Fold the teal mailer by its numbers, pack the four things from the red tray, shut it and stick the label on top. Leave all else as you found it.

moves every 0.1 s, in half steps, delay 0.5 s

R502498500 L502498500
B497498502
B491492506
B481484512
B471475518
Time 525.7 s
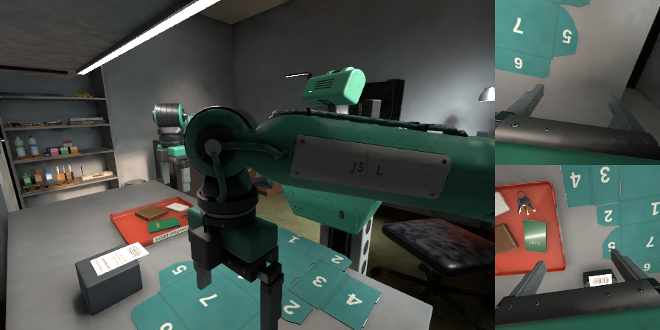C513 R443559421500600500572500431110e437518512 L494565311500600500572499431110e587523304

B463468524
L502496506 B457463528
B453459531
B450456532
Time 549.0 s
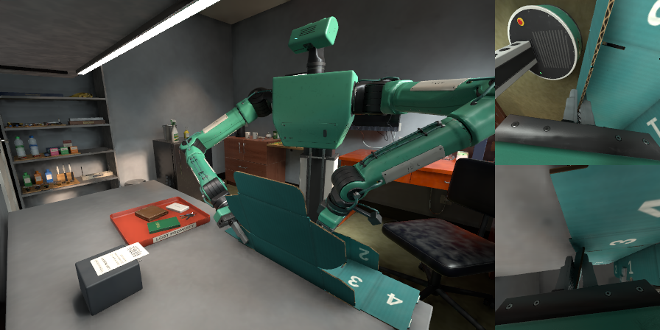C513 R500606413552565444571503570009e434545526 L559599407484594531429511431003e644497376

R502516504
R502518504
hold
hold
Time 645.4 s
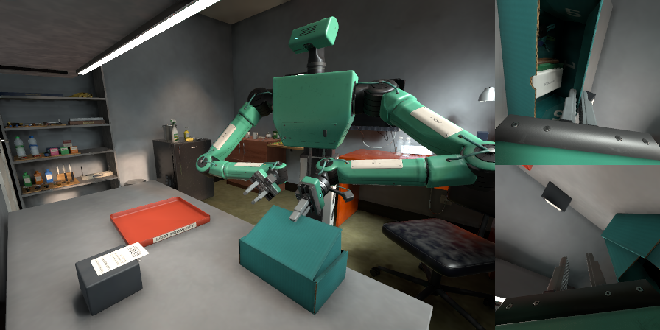C513 R497572429446518418559578478030e448562523 L532580394435541436470409472010e650541390

R398514440519492517500e468444501 L513510516541500461514
R396512440519490517500e472446499 L513506516543500460500
R396512440517490515500e478452495 L517504521543500458517
R398512440517492515500e482460489 L519502521541500459500
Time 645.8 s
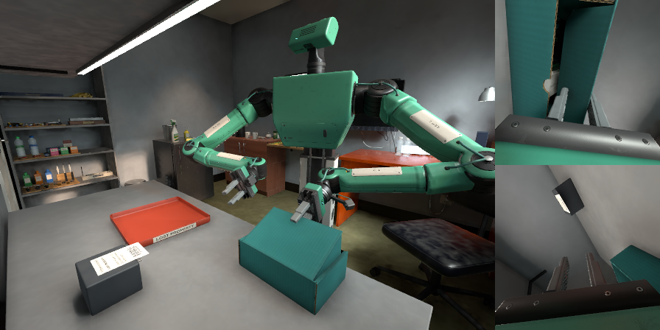C513 R477572421450524417542591502030e435546526 L533583396437547438466412467042e650540389

R398514440517492517500e487466480 L521502523541502459505
R410512447517492515500 L519498519535502467500
R426508457514494514500 L515498516527500475500
R457504475508496508500 L510512512517500483500
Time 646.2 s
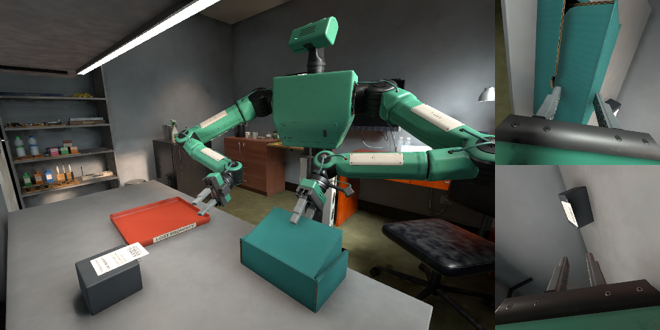C513 R455575409452529417530594516030e429534527 L536584398455578456444438445071e644531383

L510530510512500490500
L508540510506500494500
L506540506
L502530502
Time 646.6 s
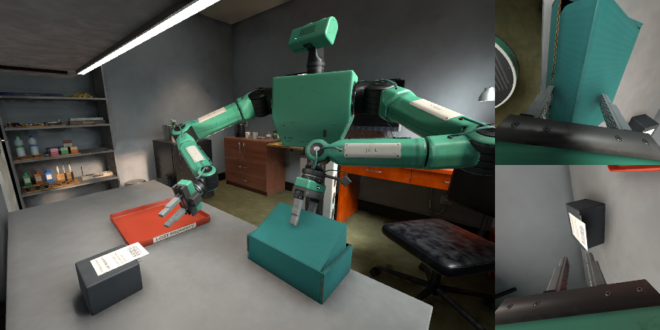C513 R435578397453534419519594528030e426528523 L539584402476594477432467434077e639525380

L502524502
L502516500
hold
hold
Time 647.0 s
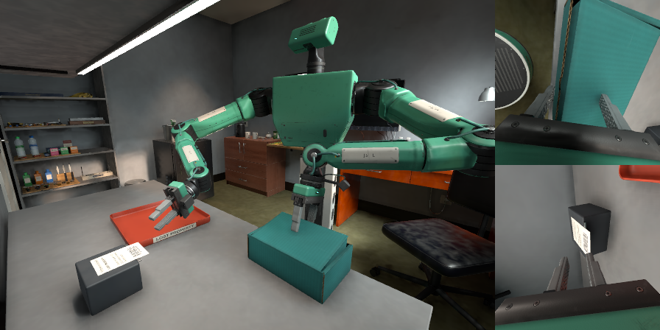C513 R433578396453534419517594530030e426528522 L540591403481596482431474433076e638527381

hold
hold
hold
R502498500
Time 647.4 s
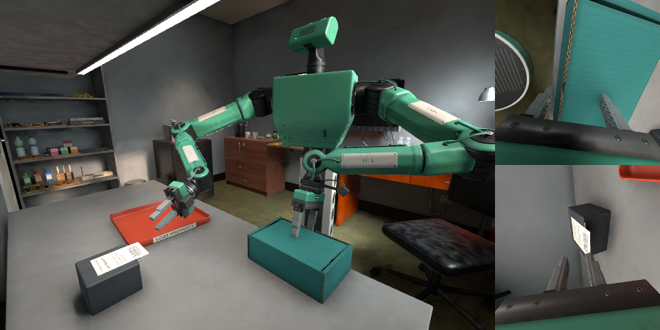C513 R433578396453534419517594529030e426528522 L540593403481596481431473433077e638529382

R502498498
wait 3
R494522490486500506500 L506476506e500482492
R487546476475498515500 L510444508502500498490
R485558467471498517500 L502424498504500496500
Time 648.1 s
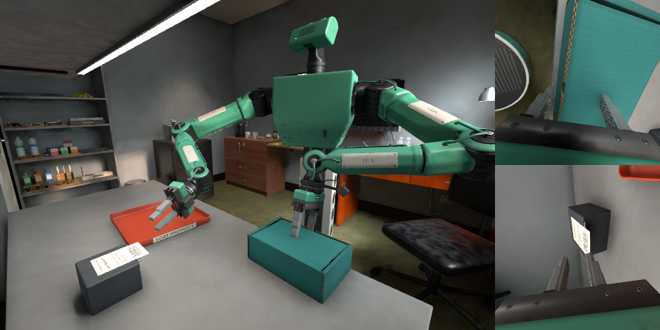C513 R433578396453534419517594530030e426528522 L540593403481596481431473433077e638529382

R483542463473498515500e537556465 L489430482508500494481
R483524463482500509500 L473450463512500490500
R483510467492500504485 L462470449514500486481
R489502478 L456482442516500485500
R496500492500500500472 L456484442516500485483
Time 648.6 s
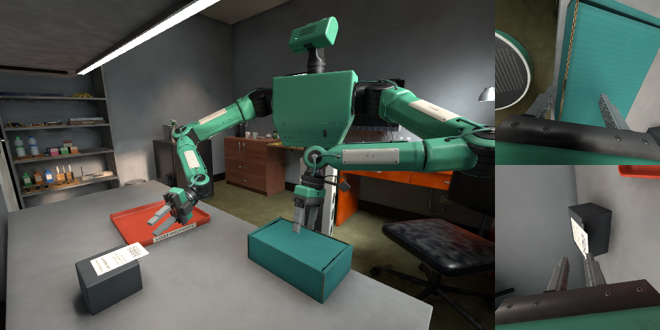C513 R431584392452522415511598519030e431538520 L541586404482597482431474433067e638523380

L458484445516500485500
L462484451512502488500
L477490469506502494500
L494496490502500498500
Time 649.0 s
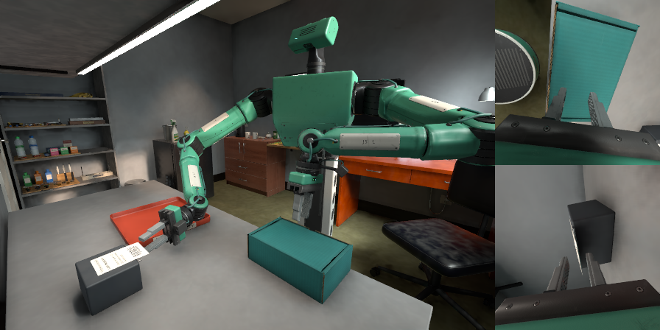C513 R427589385451510413505599509018e435542514 L535577395490599490429486431029e630518377

R502500500
hold
hold
hold
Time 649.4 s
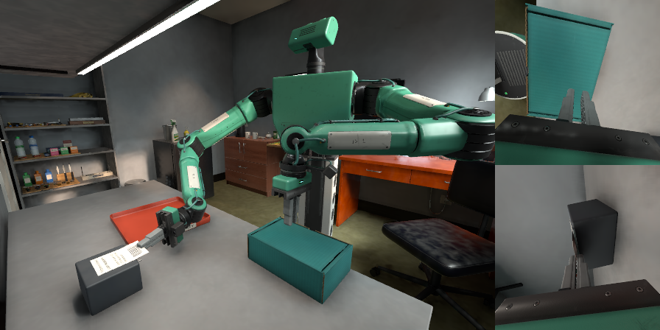C513 R426589384451510413506600508000e435542514 L526574384500600500428500431012e620516377

L504500500
L504500498
hold
hold
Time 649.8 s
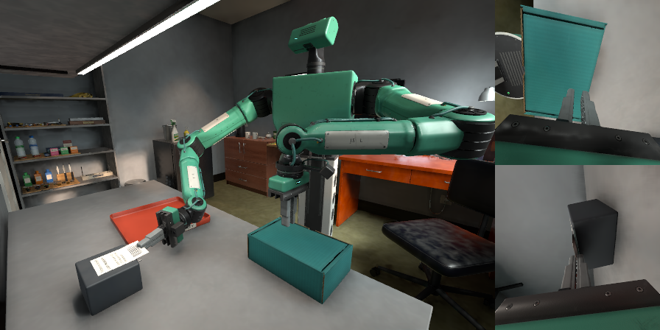C513 R426589384451510413506600508000e435542514 L526574384500600500428500431012e619516377

hold
R512464512
R529432523
R564436546500500502500e481478529
R586462559498500504500e493496524
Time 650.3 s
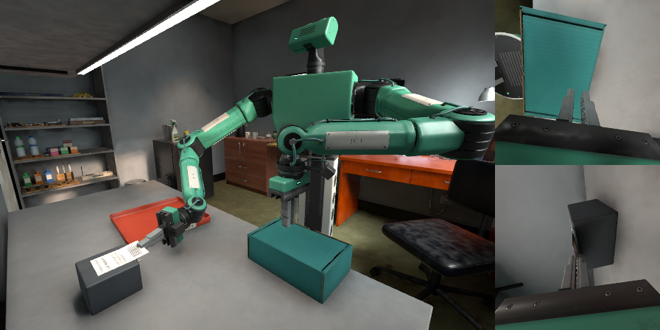C513 R426589384451510413506600508000e435542514 L526574383500600500428500431012e620516377

R602484566496500504500e503514522
R606492566496502502500e511526520
R606496568496502502500e515532516
R606494568494502502500e518534511
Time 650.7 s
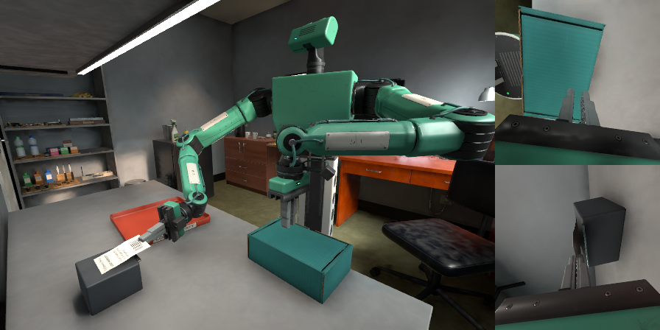C513 R430581387451510413506599509000e432539518 L526575383500600500428500431012e620516377

R607494570e522538507
R606494568496502502500e526540503
R607496570494502504500e532546501
R606494568e536548499
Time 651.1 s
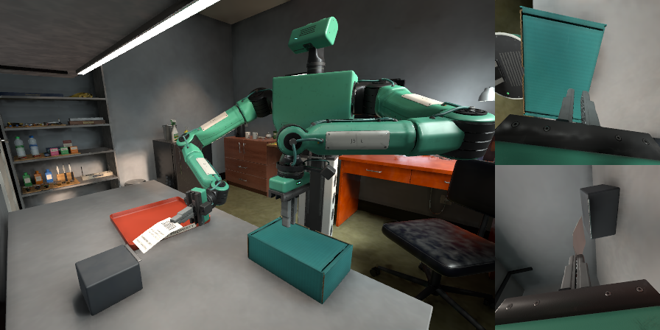C513 R451578400450508414504600507000e433542523 L526574383500600500428500431012e620516377

R606494568496500502500e540550497 L502500502
R606496562496500502500e548554490
R601496536496502502500e555554474
R598498505e564552456
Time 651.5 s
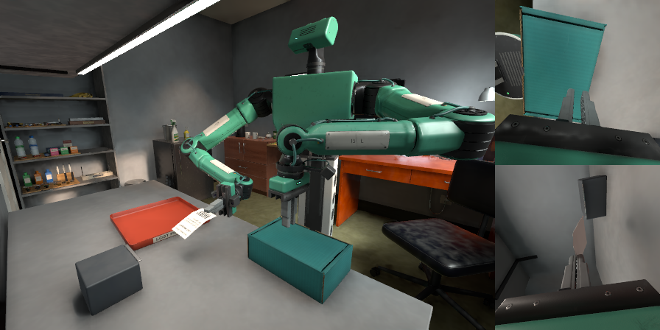C513 R473577415449505414502600504000e438551524 L526574383500600500428500431012e620516377

R597500465e574548433
R596502437498500500500e581544419
R597500423e587538413
R597500421e591528417
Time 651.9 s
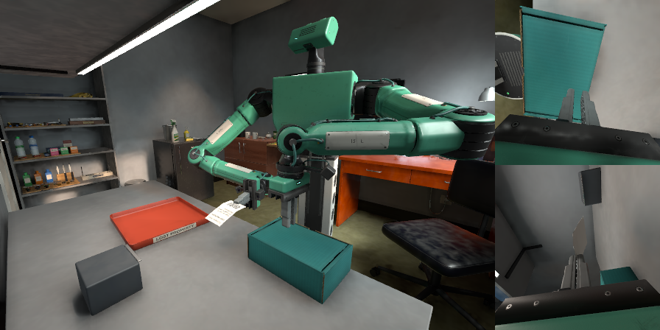C513 R495577427449501414501600501000e448561522 L526575383500600500428500431012e620516377

R597500421e593520421
R593502425e591514427
R580502437e578508439
R560500452
